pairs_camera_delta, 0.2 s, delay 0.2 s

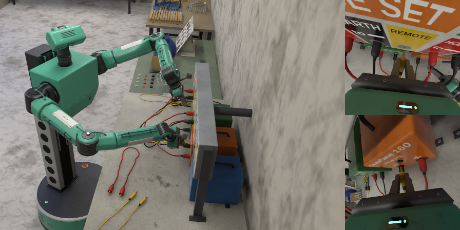R 51 152 1834, 47 33 82, -6 94 -34, 14. L 72 -66 1889, 43 75 50, -4 57 -82, 14. Base. Camera 1287, 7 -81 -58

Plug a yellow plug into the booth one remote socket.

R: position x=+20 y=+1 z=+3 rotation rx=+0.3 ry=-0.2 rz=+0.0 grip=-14 | L: position x=+16 y=+1 z=+1 rotation rx=+0.1 ry=+0.0 rz=+0.1 grip=-14 | base forward=+0 left=+0 turn_left=+0.0
